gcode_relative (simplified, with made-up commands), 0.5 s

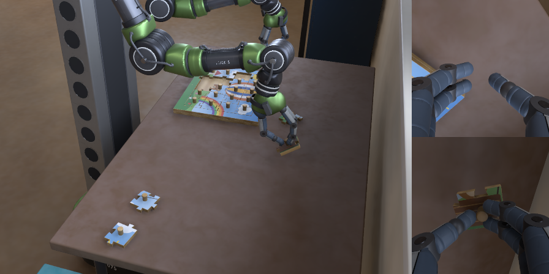R 622 -161 92, 46 6 -88, 83 32 46, 7, tips 0 -13 145, 12 12 147, -12 10 147. L 378 387 81, 1 -1 -100, 65 76 0, 18, tips 0 19 146, 12 -17 147, -12 -17 147. Base. Camera 928 -1207 852, -38 72 -58, 89 46 0

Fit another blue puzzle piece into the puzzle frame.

T1 G91 G1 X-148.3 Y117.7 Z-8.1 A8.1 B23.4 C-38.5 S5.9
T2 G91 G1 X-16.5 Y42.6 Z-0.6 A0.1 B0.5 C6.5 S18.5
